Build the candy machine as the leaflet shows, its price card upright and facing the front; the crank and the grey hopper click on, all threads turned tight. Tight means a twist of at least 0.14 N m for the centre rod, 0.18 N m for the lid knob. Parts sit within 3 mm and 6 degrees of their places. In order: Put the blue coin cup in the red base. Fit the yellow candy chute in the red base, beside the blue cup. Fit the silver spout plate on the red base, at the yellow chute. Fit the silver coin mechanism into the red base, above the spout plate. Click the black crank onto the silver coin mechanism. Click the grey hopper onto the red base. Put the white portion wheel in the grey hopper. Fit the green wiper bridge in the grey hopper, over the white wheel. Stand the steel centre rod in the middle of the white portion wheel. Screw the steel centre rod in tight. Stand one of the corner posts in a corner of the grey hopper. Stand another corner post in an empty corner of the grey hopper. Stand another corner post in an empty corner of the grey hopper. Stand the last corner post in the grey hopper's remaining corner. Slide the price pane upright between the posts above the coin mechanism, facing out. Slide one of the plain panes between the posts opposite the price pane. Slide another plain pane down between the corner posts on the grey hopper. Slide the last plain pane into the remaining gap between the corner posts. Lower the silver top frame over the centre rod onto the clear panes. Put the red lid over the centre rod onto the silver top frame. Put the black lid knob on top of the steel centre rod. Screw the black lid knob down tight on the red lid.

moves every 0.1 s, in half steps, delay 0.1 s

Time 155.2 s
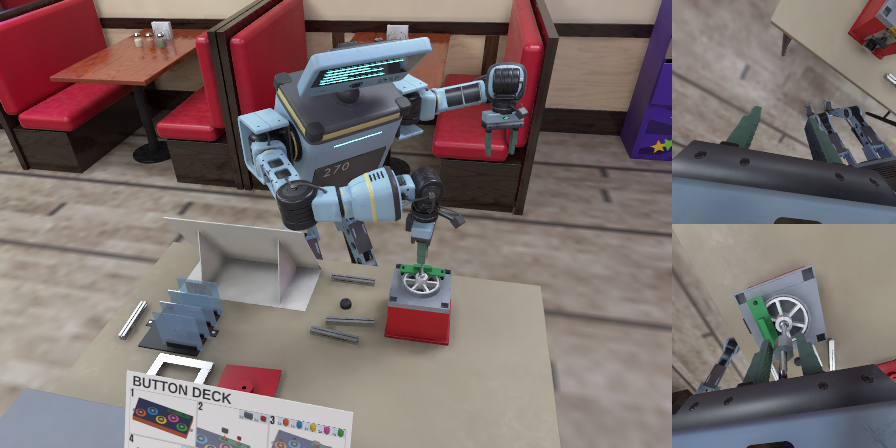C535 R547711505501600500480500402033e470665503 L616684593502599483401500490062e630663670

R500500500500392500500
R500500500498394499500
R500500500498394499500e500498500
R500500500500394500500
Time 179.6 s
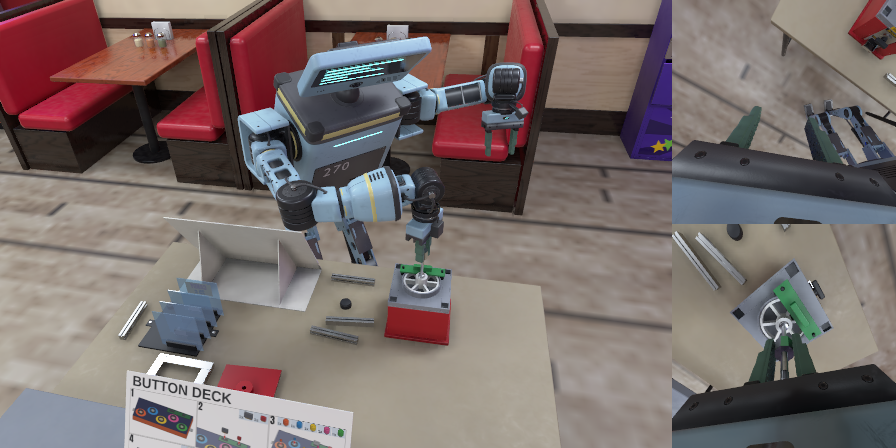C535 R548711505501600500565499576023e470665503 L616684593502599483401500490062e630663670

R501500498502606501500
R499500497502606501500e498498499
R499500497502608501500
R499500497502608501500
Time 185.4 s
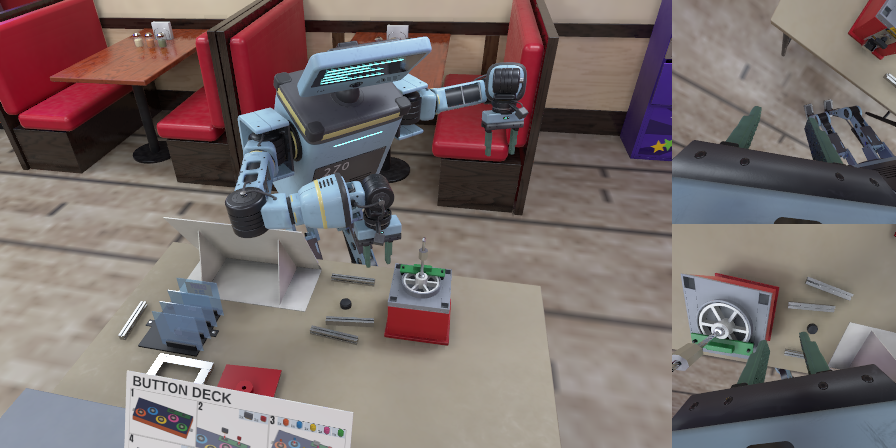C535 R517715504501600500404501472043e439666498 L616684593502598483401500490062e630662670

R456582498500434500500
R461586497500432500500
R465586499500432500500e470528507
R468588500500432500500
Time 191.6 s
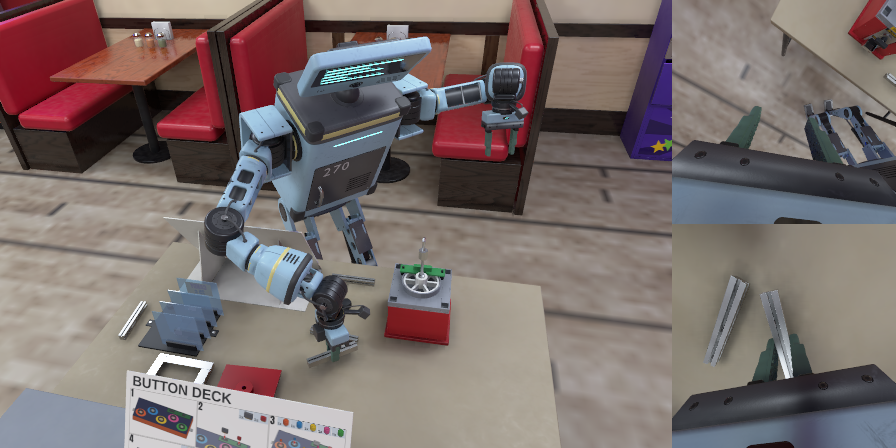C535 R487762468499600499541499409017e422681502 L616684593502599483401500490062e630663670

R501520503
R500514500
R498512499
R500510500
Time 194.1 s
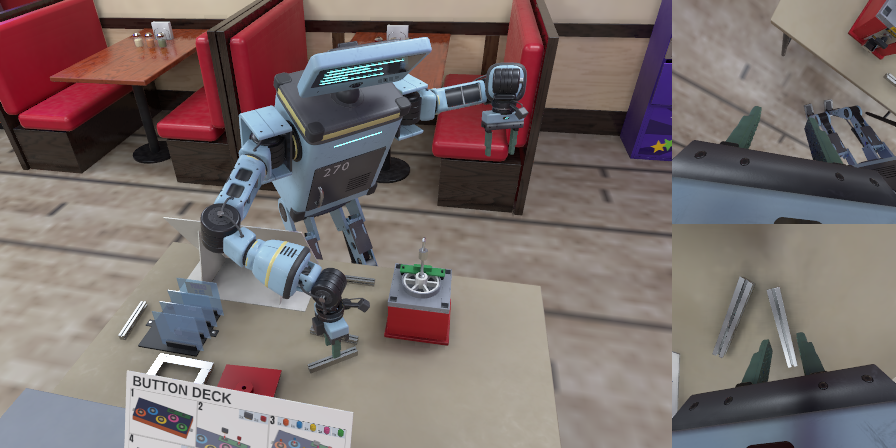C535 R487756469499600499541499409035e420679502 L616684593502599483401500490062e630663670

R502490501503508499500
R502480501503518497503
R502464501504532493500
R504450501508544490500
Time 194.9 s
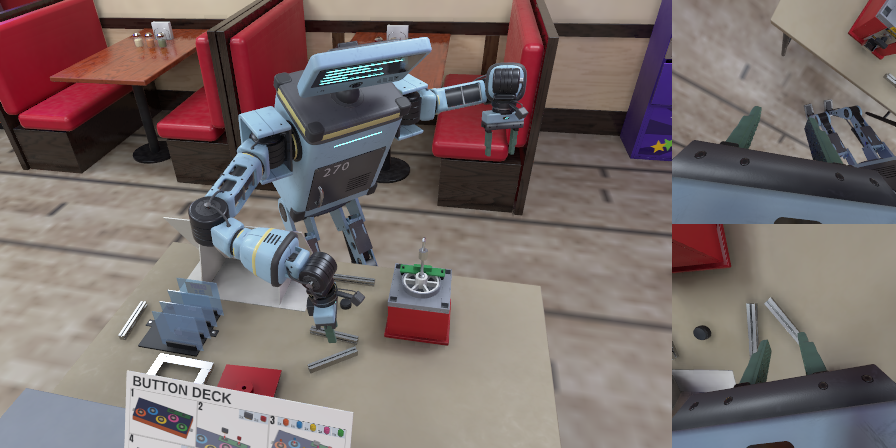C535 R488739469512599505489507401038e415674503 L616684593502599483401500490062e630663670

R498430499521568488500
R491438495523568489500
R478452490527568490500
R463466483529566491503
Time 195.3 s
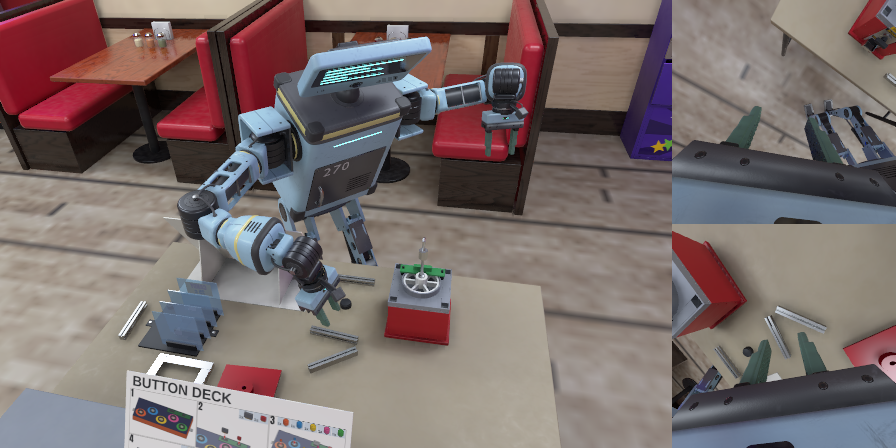C535 R487724469526596512444524421038e409670505 L616684593502599483401500490062e630663670

R451482477530564493500e462492519
R442494472532564494500
R444504472534564495500
R449514476535562495500
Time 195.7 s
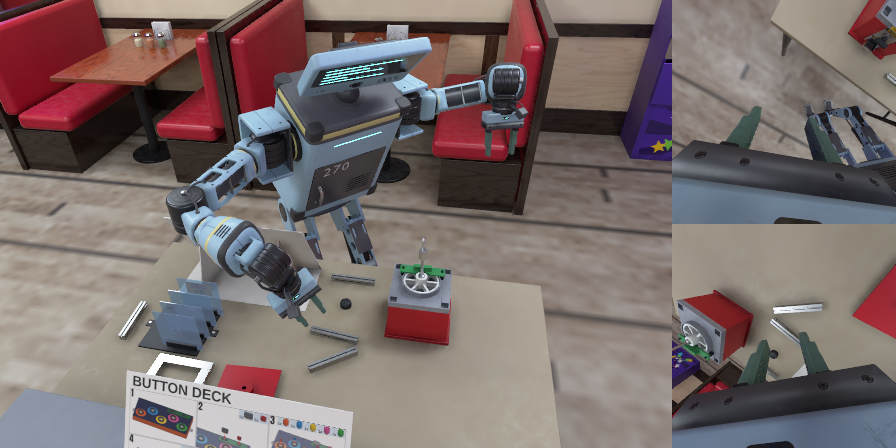C535 R476721463538591517417542464041e401669508 L616684593502599483401500490062e630663670

R462530483539560496500
R477544488541560497500
R489558494540558499500
R498566499542556500500
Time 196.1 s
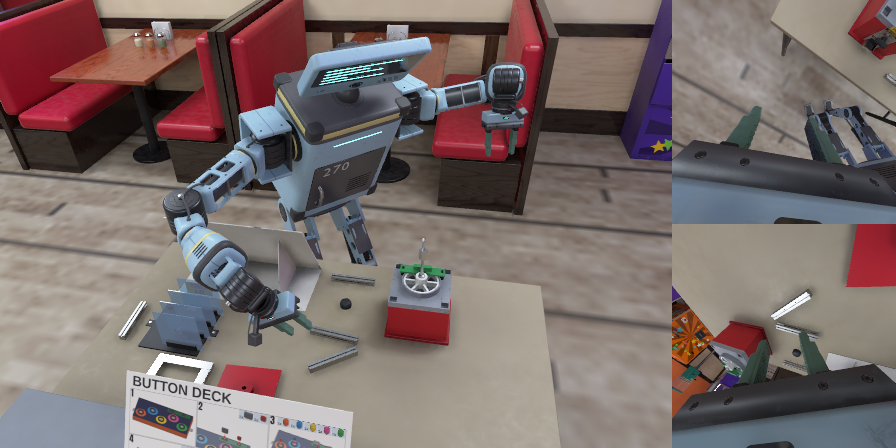C535 R469728460550583523413547517041e398672511 L616684593502599483401500490062e630663670

R504572501547556499500e511526498
R504574501548554502500e519528494
R504574501548552502500e524534491
R504572501550550502500
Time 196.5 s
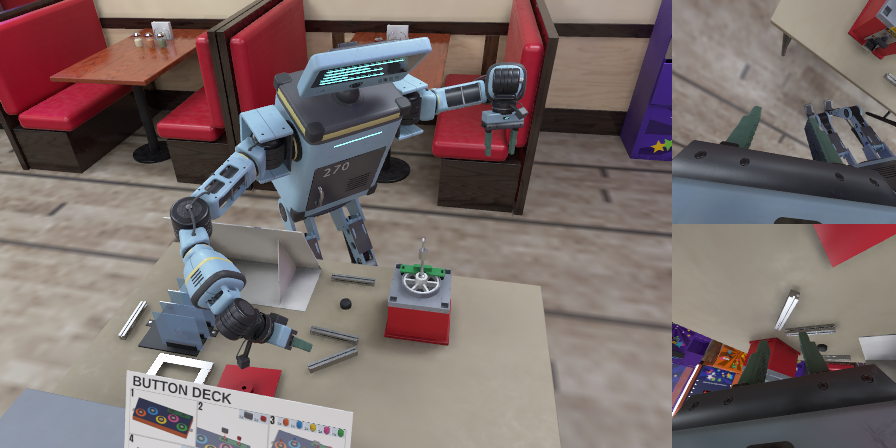C535 R469743460560575528430532564041e400678510 L616684593502599483401500490062e630663670

R503566503546544503500
R504554501539536503500
R502538501529526501500
R502524501518516502500
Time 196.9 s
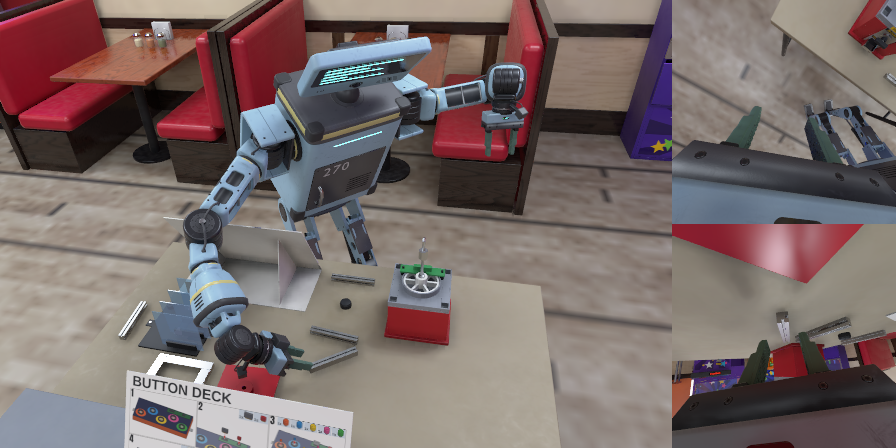C535 R470757461568566532454505589041e407687509 L616684593502599483401500490062e630663670

R500512500508508501500
hold
hold
hold
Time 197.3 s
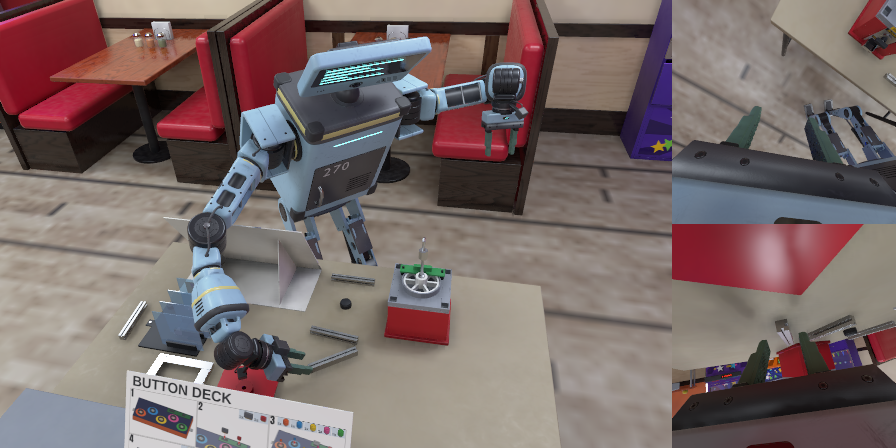C535 R470759461570564532459500591041e409689509 L616684593502599483401500490062e630663670

R506506502
R513514506
R521522512501500503500
R526526515
R528528516e509524505
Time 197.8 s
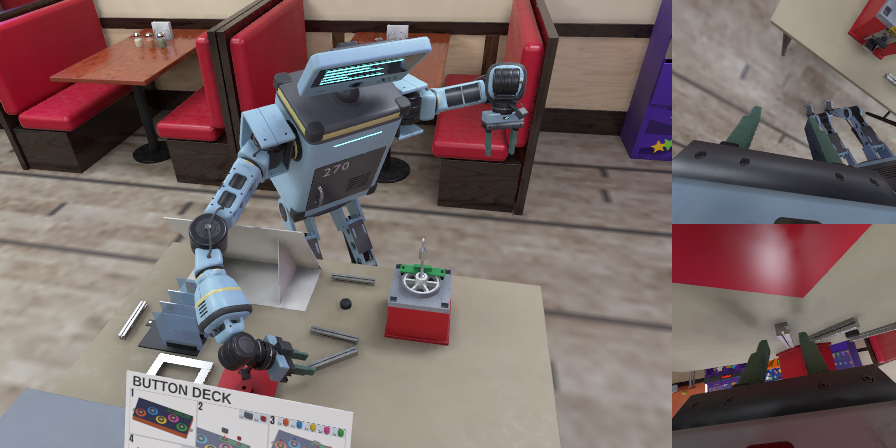C535 R472762462570564532459499591041e410690509 L616684593502599483401500490062e630663670

R525524513e509524505
R518518508e508514503
R513512506
hold
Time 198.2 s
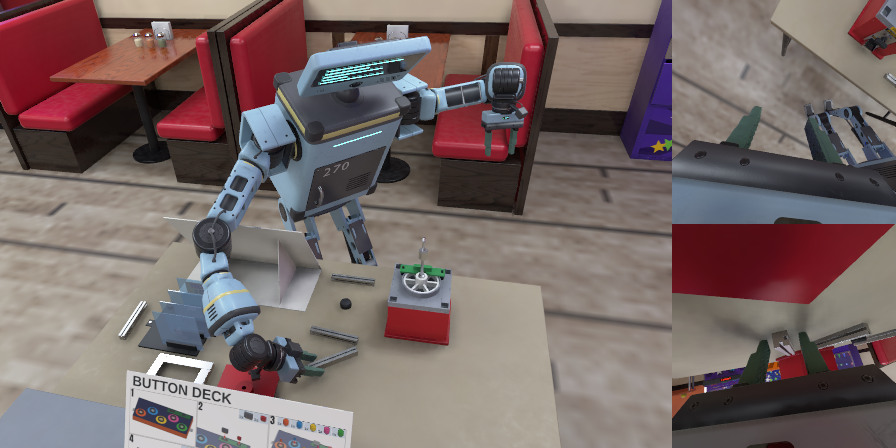C535 R477766464570565531459499591041e411694509 L616684593502598483400500490062e630662670

R510512508502498501460
hold
hold
hold
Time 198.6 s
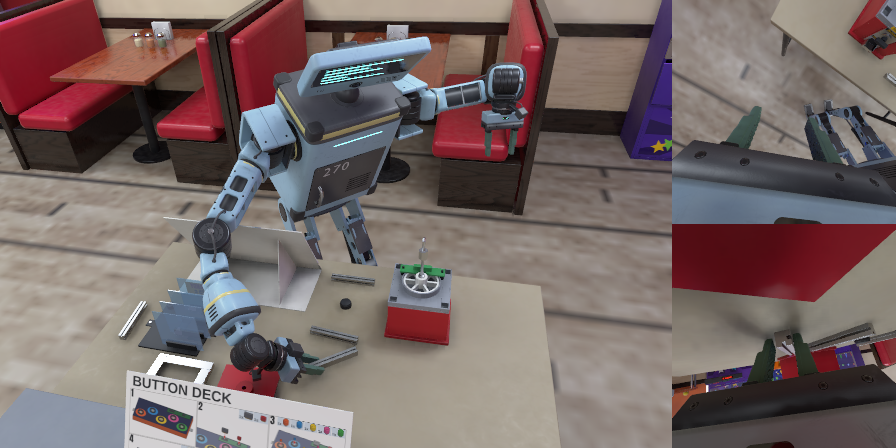C535 R478766464570565530460500592018e411694509 L616684593502599483401500490062e630663670

hold
hold
R500508506
R500502506
R500490506
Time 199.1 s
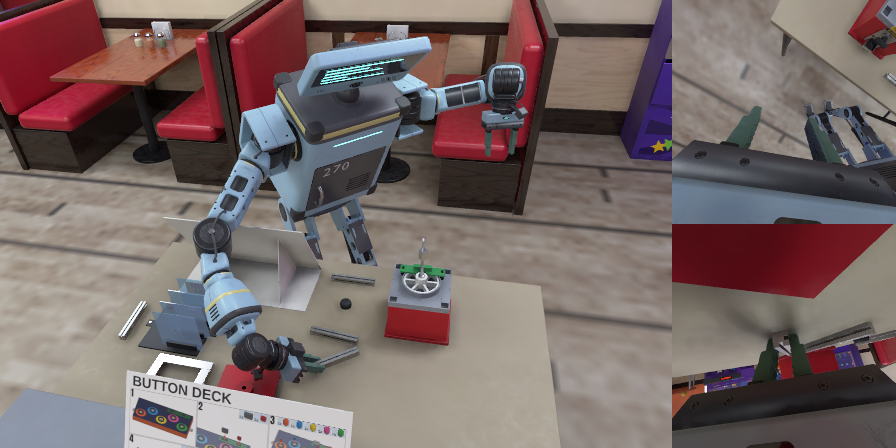C535 R478766464570564531459500591017e411694509 L616684593502599483401500490062e630663670

R501476503
R500468500
R500472500
R500482500
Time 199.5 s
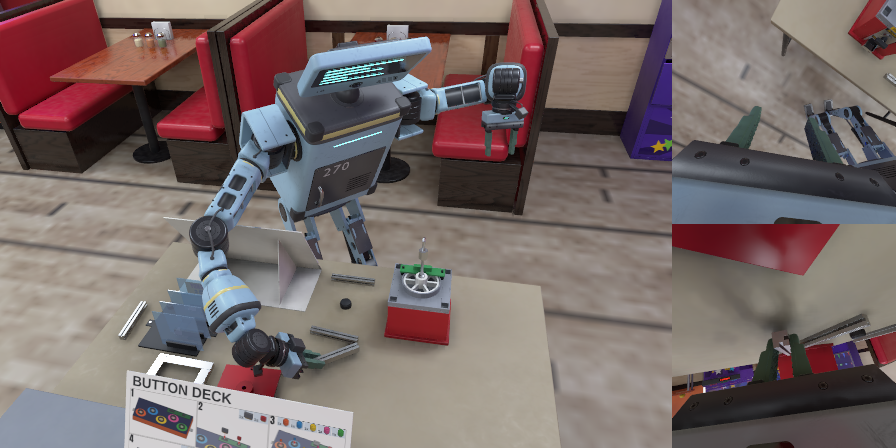C535 R478762465569565532459499591017e409692509 L616684593502599483401500490062e630663670

hold
hold
hold
R501490503494494498500
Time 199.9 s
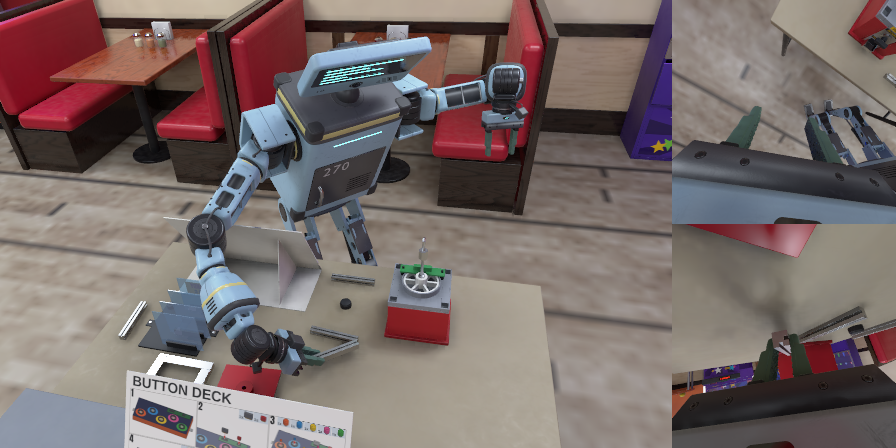C535 R478760465569565532459499591017e408691510 L616684593502599483401500490062e630663670

R504476506489486496500
R506454508479476493500
R508436513470466488500
R511420517463458485500
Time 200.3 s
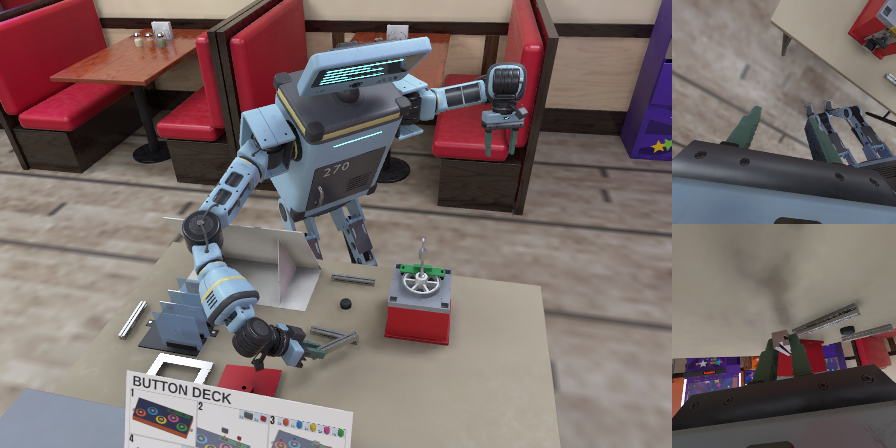C535 R479753467567566533447511584017e406688510 L616684593502599483401500490062e630663670

R514410520459450484500
R514404520457446483500e483458501
R514404520458446481500
R514404520458446481500
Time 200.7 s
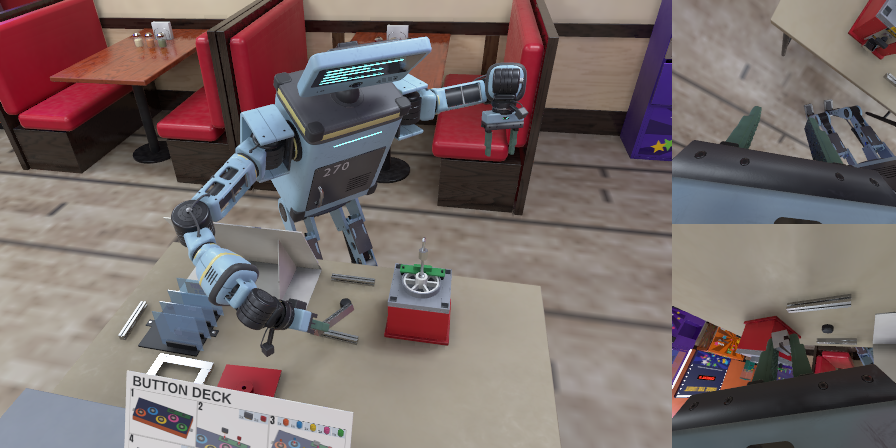C535 R482733471562569536425541551017e401681510 L616684593502599483401500490062e630663670

R514406520460446482500
R514404520462444481500
R514404520463444479500
R514404520463444479500e509470492
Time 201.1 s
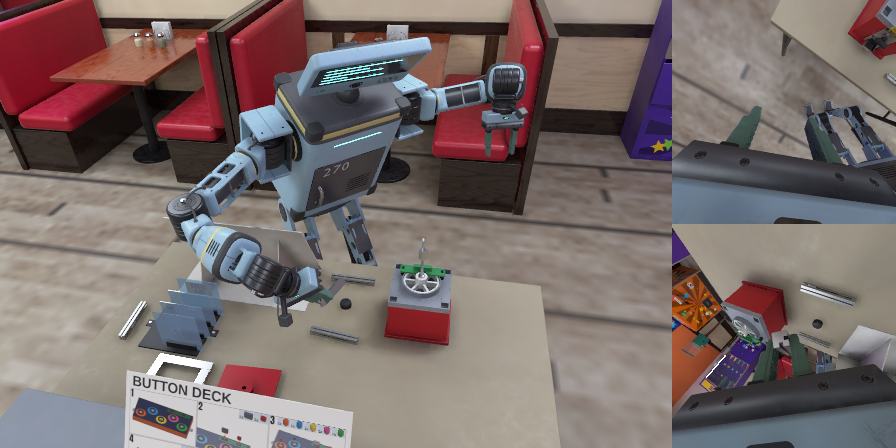C535 R485713475556573539420560503017e400675509 L616684593502599483401500490062e630663670

R514404520463444479500
R514406520465442480500
R518410523467442480500
R522420529467442478500
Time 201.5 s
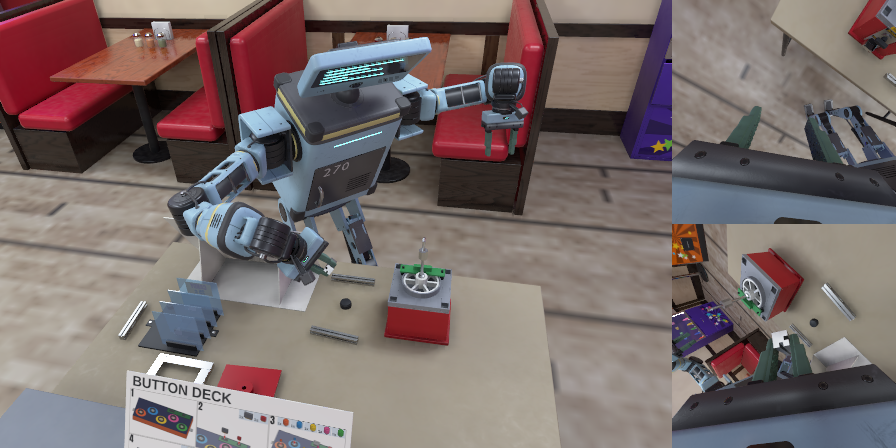C535 R489692479551576542440565454017e404669507 L616684593502599483401500490062e630663670

R528432537468442476500
R538452549470440477500e532482486
R548470557470440477500
R556486565472440478500
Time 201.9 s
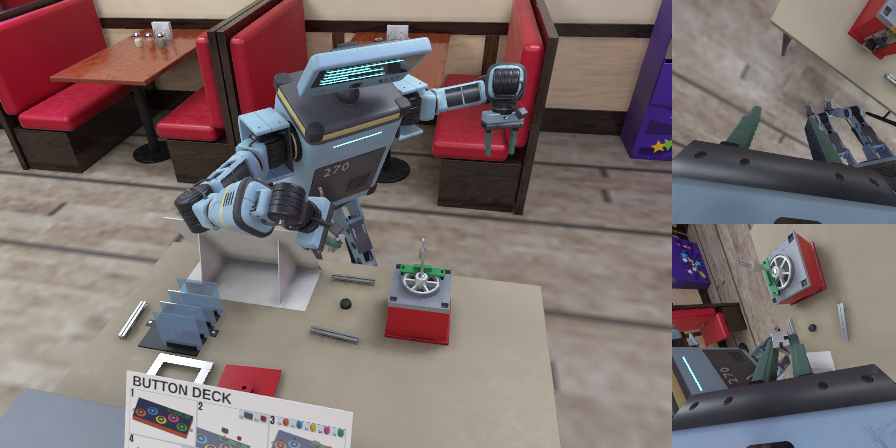C535 R496679488544578544479557420017e410665504 L616684593502599483401500490062e630663670

R560494573472440476500
R563500576474438476500
R562504574477438475500
R558514571477440475500e553510488
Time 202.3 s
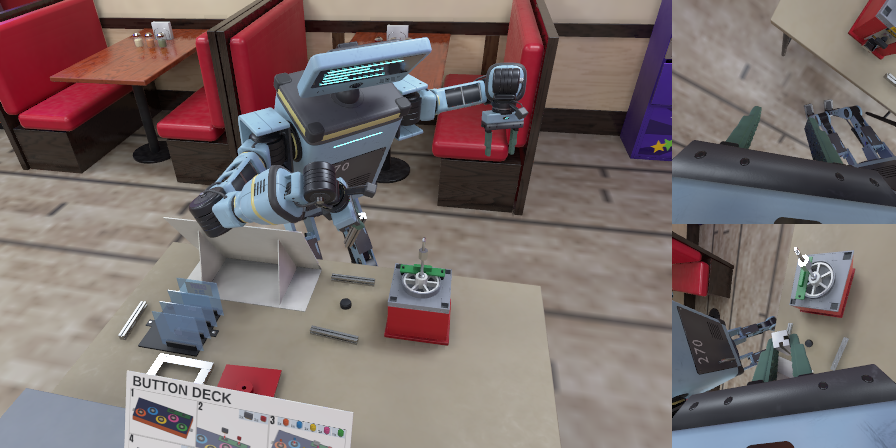C535 R509678504537580546528538412017e419666501 L616684593502599483401500490062e630663670

R555524567477440473500e549512491
R551540562477438473500
R546554556479438474500
R542566550481438475500
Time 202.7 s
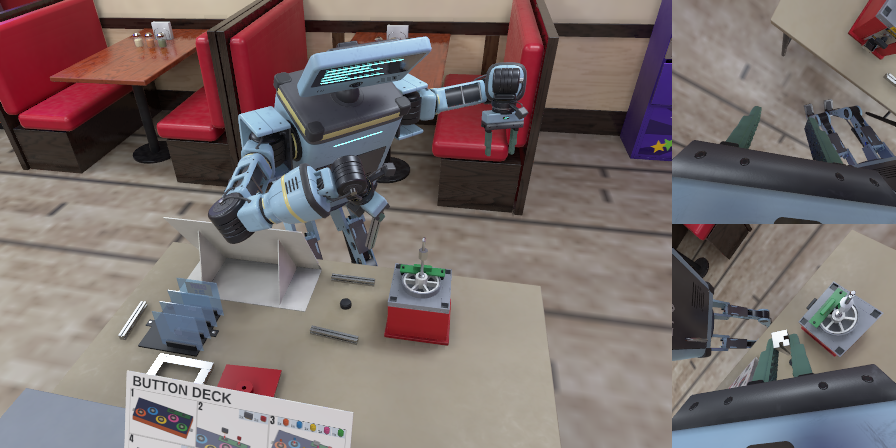C535 R520685518531582548570514430017e431669499 L616684593502599483401500490062e630663670

R538570549483438475500
R534568543485444476500
R528556535486452478500
R519540525491466484500e524518504
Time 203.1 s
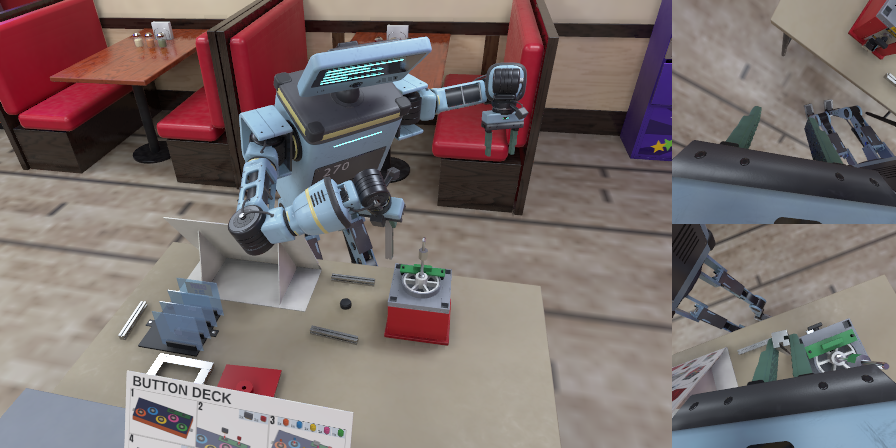C535 R528700528525583550594492466017e441679499 L616684593502599483401500490062e630663670

R513526517494478492500
R506512506498490495500
hold
R500500500500500500500
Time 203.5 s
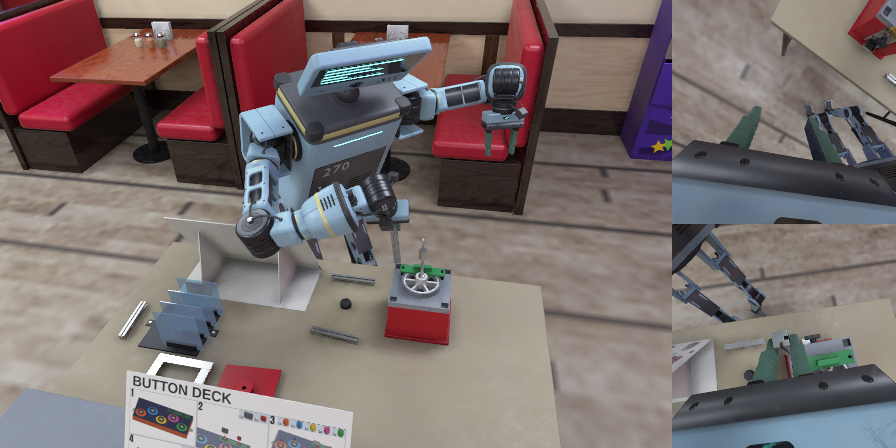C535 R531705531523583550597485481017e445682500 L616684593502599483401500490062e630663670

hold
R500500500
R503502497
R506506494497502501500
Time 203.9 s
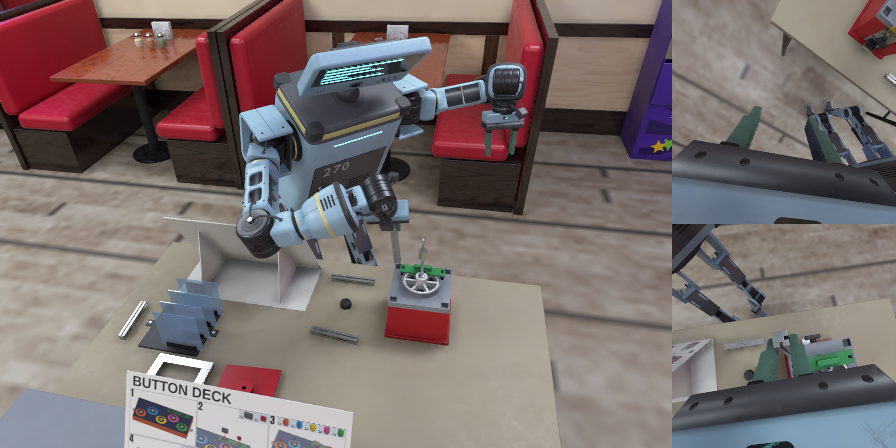C535 R531705531523584550597485481017e445682500 L616684593502599483401500490062e630663670

R509510492496502501500
R509512492
R506512496498500499500
R503512499
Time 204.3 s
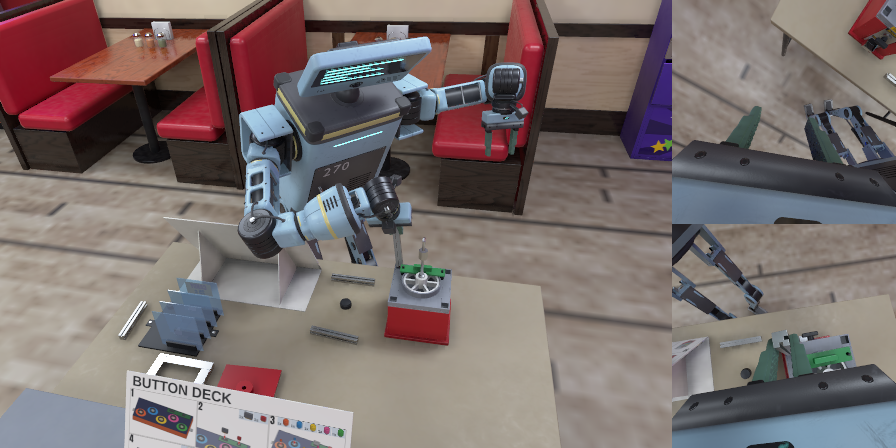C535 R533707529523585548597485480017e446683500 L616684593502599483401500490062e630663670

R499508502
R496504505
R496502507
R496500507
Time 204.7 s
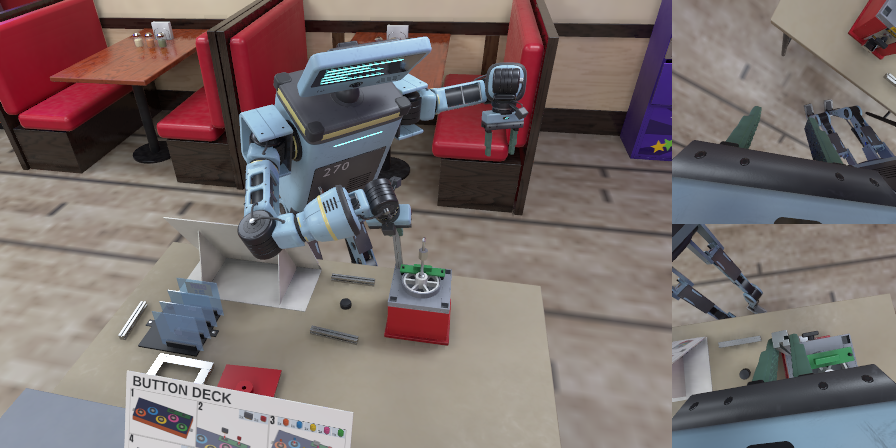C535 R532708530523585548597485480017e446684500 L616684593502599483401500490062e630663670

R496500507
R496500505503500503500
R499500502508500507500
R503500497514500509500
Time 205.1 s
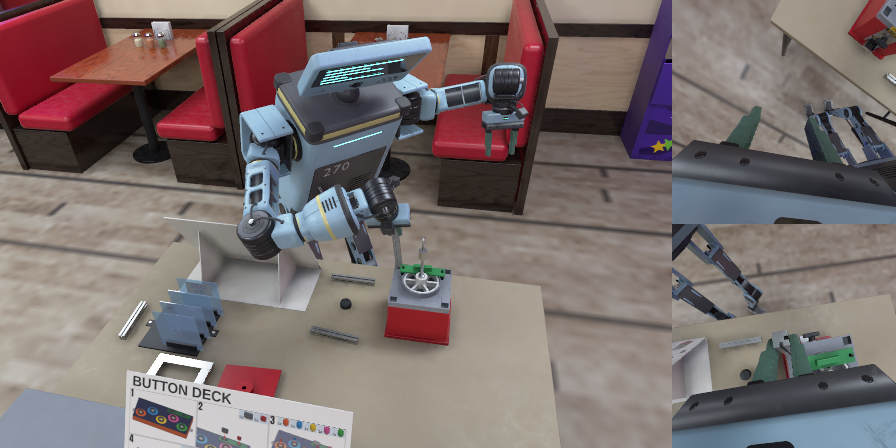C535 R532708531523585548597485480017e445684500 L616684593502599483401500490062e630663670

R504502493517498512500
R506504489519498513500
R506504489517500512500
R506506489515500511500
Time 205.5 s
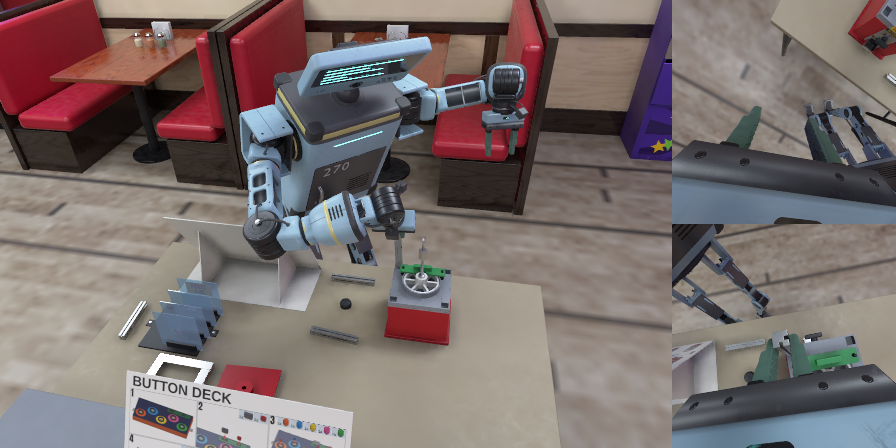C535 R534709528518581556598493479017e449684500 L616684593502599483401500490062e630663670

R505506491512498508500
R504506493508498507500
R504506495
R501506496
